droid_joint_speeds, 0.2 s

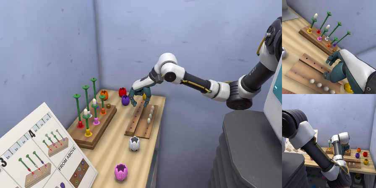R joints 1 33 117 26 -77 15, 447 -352 104, 1 0 -100, 100 -1 1, 30, tips 15 24 125, 24 69 126, 6 70 125, -10 40 66, -21 39 59. Torso joints 418. Base. Camera 292 452 597, 16 -86 -48, -98 -20 3

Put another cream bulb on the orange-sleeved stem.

[-0.79, 0.59, 0.10, 0.18, 0.77, 0.37, 0.68, 0.000, 0.000, 0.000, 0.000, 0.000, 0.000, 0.000, 0.000, 0.000, 0.000, 0.000, 0.000, 0.000, 0.000, 0.000, 0.000, 0.000, 0.000, 0.00]
